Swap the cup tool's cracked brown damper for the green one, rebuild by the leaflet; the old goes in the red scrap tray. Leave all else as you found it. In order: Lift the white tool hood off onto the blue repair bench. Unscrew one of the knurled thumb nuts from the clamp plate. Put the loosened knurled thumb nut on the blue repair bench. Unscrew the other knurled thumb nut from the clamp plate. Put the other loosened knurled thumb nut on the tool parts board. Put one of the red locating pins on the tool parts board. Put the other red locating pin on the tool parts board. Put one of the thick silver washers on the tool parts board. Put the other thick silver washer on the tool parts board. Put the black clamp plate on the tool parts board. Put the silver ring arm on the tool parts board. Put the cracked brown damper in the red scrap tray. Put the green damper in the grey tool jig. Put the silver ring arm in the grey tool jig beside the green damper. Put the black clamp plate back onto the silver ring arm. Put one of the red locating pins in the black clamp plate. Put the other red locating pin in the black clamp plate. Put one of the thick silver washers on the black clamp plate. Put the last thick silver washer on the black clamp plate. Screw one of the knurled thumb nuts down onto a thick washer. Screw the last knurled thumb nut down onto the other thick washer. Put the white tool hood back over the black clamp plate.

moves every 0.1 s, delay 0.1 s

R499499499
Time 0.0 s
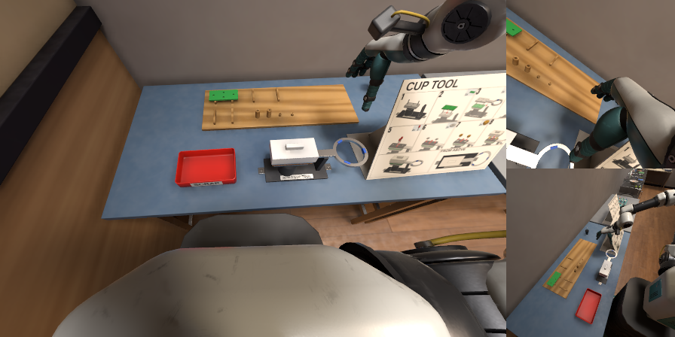C563 R565569343500600500497500600096t515488623i521606624m504606625r487607622l472604602e601485257 E498561

E491493
E471476
R498498500 E451460
E446456
E460468
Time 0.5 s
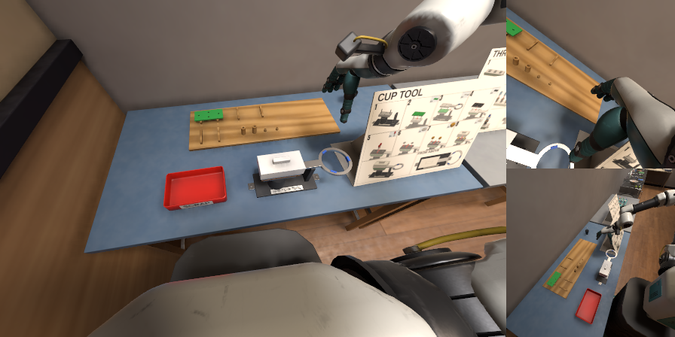C555 R546571349500600500481500598096t515488623i521606624m504606625r487607622l472604602e596487270 E489553

hold
hold
hold
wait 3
R499498499
R499493499e504498499
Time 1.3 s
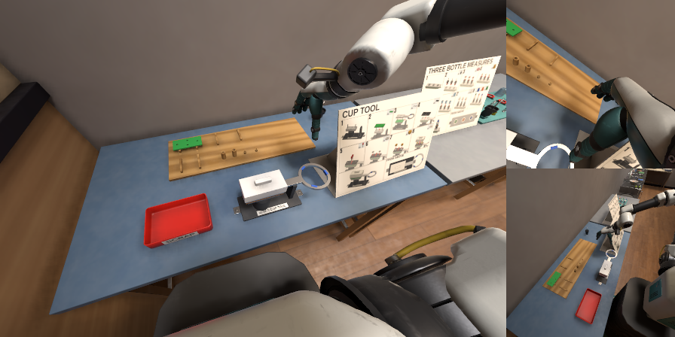C552 R538572351500600500474500596096t515488623i521606624m504606625r487607622l472604602e593488276 E485550

R499486499e503490499
R499477499e502481498
R499472498e502477498
R499470499e502476497
R499474499e502478499
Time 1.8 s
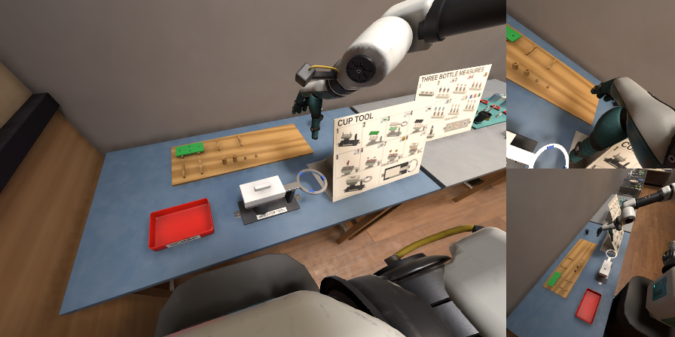C551 R537571353500600500474500596096t515488623i521606624m504606625r487607622l472604602e592487277 E485550

R499477500e502479500
R498478500e502479501
R498478500e502479501
R498478500e502480501
R499480500e502481502
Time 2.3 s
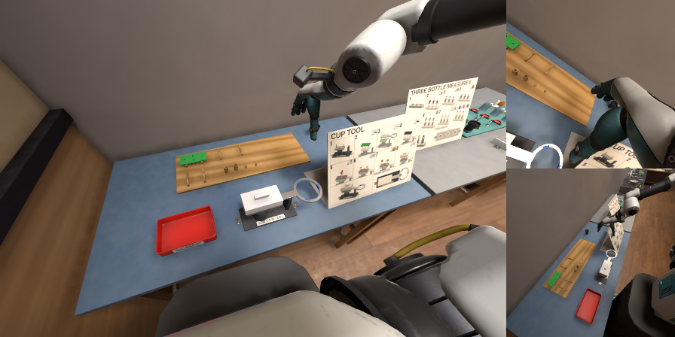C550 R537571355500600500474500596096t515488623i521606624m504606625r487607622l472604602e590487279 E485550

R499486499e502483504
hold
hold
hold
hold
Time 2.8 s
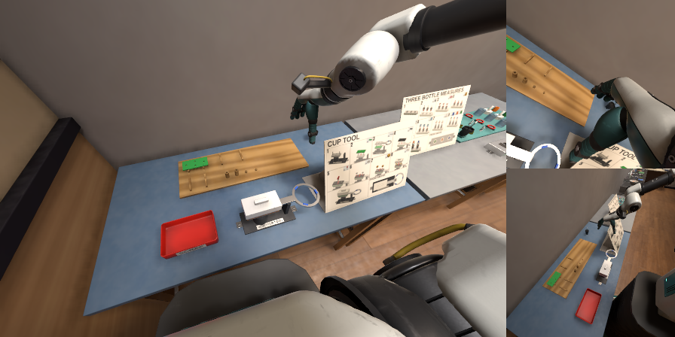C550 R537574355500600500474500596096t515488623i521606624m504606625r487607622l472604602e590488280 E485550

hold
hold
hold
Ri501500500r500487501l500497502
Ri502500500m501500500r500460494l502476507
Ri502500500m502500500r502440468l506444494
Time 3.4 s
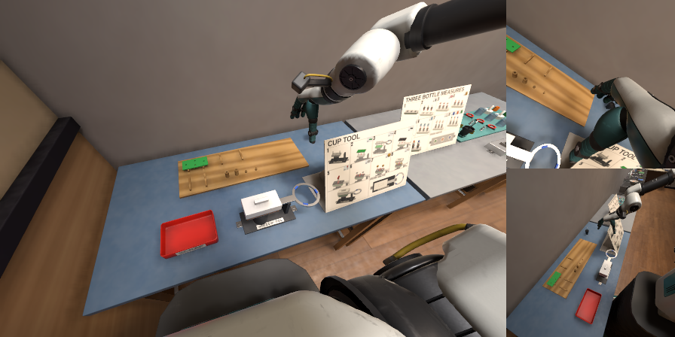C550 R537574355500600500474500596096t515488623i522605624m504606625r487587622l472596606e590488280 E485550

Rm502500500r503452451l507441464
Rr502479456l504465454
Rr501496477l501494469
Rl500501487
Rl500501496
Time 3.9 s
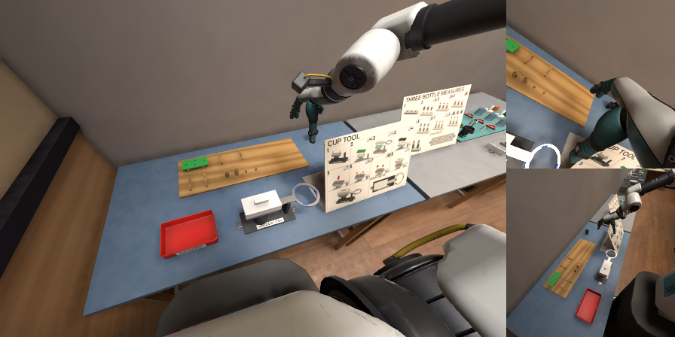C550 R537574355500600500474500596096t515488623i523606624m506606625r490540568l478539562e590488280 E485550

Rr500500498 B497502503
Rl501500499 B490506510
B481512518
B472517526
B464522534
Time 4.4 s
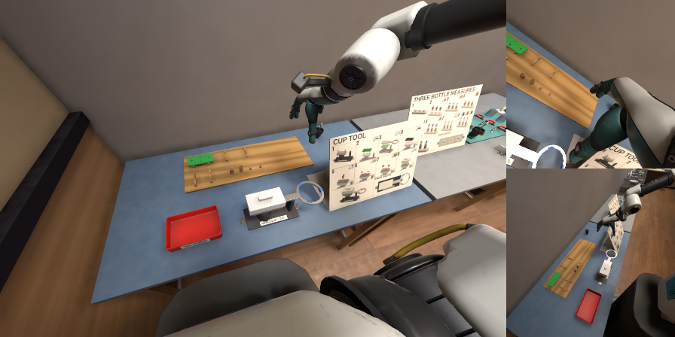C550 R536574354499600499474501596096t515488623i523606624m506606625r490540566l479539560e589487277 E485550

B458526540
R499498498 B453528545
B450529548
B449530549
B449530549
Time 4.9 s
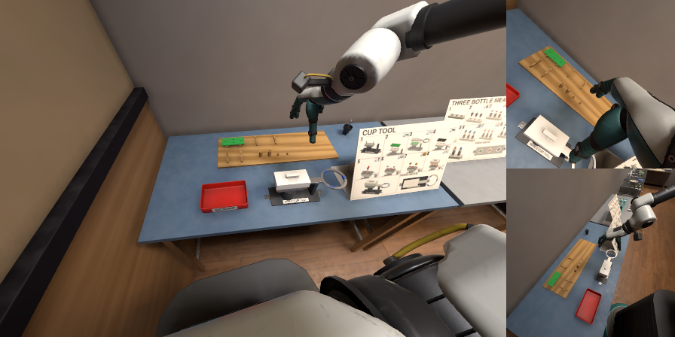C550 R537574355500600500474500596096t515488623i523606624m506606625r490540566l479539560e590488280 E485550

B451529546
B455527543
B461524538
B468520531
B475515523
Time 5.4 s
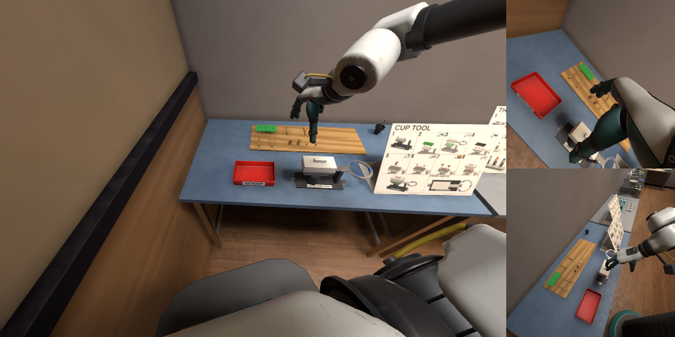C550 R537573355500600500474500596096t515488623i523606624m506606625r490540566l479539560e591488281 E485550

B484509515
B493504507
hold
hold
hold
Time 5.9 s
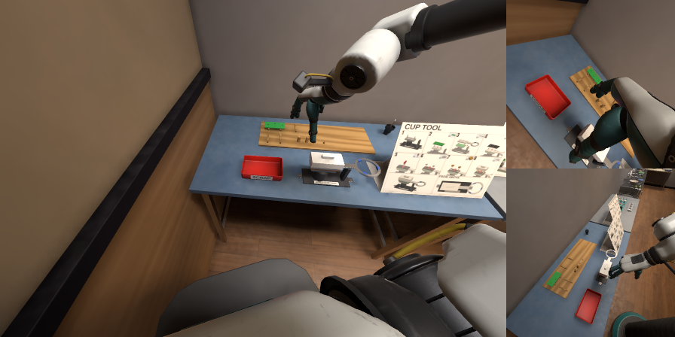C550 R537574355499600500474500597096t515488623i523606624m506606625r490540566l479539560e590488280 E485550

hold
hold
hold
hold
hold
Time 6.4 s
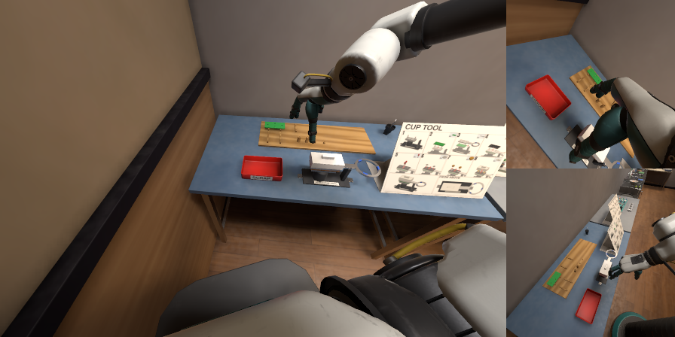C550 R537573355500600500474500596096t515488623i523606624m506606625r490540566l479539560e590488280 E485550

hold
hold
hold
R498498499500501501500
R496498499499502503500
R494498498498504506500
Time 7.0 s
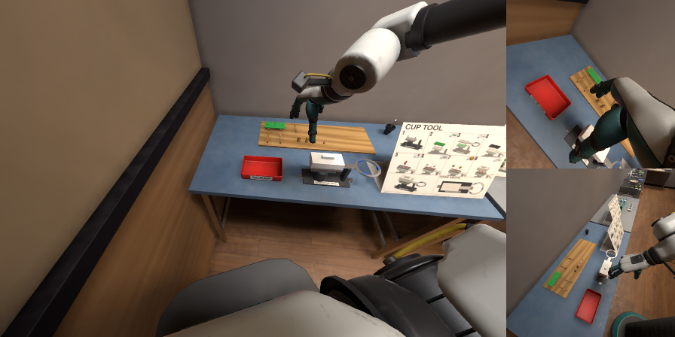C550 R536573355499600500474500597096t515488623i523606624m506606625r490540566l479539560e590488280 E485550

R491497498497506510500
R487495498496509514500
R485493499495512517500
R483491499493514521500
R481489500491517525500
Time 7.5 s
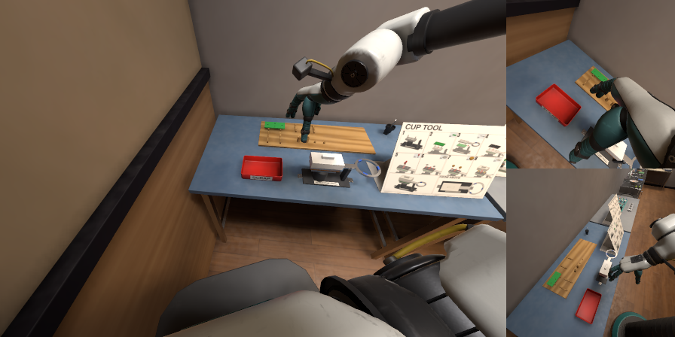C550 R530572354476597495489503599096t515488623i523606624m506606625r490540566l479539560e594491280 E485550

R480486502490519528500
R481483504488521531500
R482479506486523534500
R484475508483525537500
R488472511480527539500
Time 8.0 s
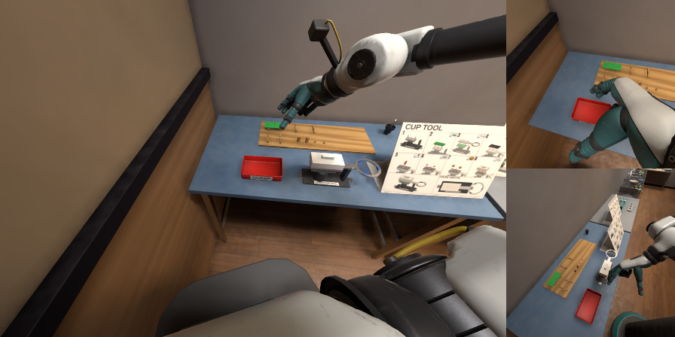C550 R520563356429570494517526595096t515488623i523606624m506606625r490540566l479539560e602500280 E485550

R493471515478528542500
R498470518476529544500
R505470521473529546500
R513472524470529548500
R520476527467528550500
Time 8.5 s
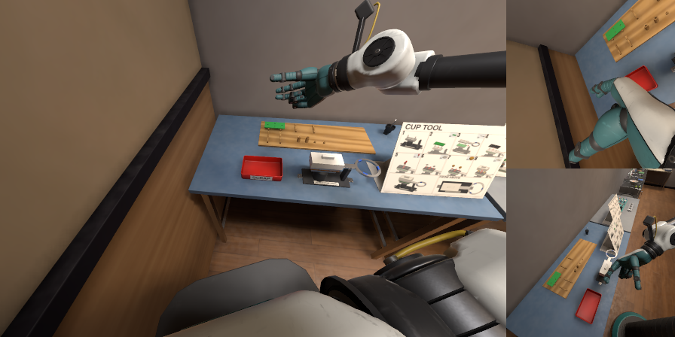C550 R519544368404498528514582556096t515488623i523606624m506606625r490540566l479539560e611514280 E485550

R527481528465528552500
R534487529463528554500
R540494528462527557500
R542502526463525558500
R541509522465522557500
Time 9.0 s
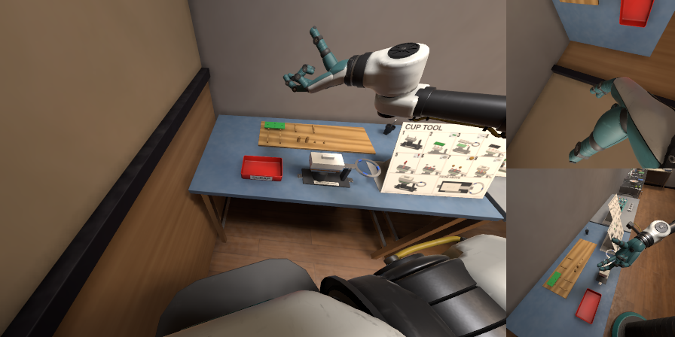C550 R537538383448462576449586509096t515488623i523606624m506606625r490540566l479539560e619535278 E485550

R536514517469518553500
R529515513473515548500
R520516509477512542500
R513516507480510538500
R508517506481509535500
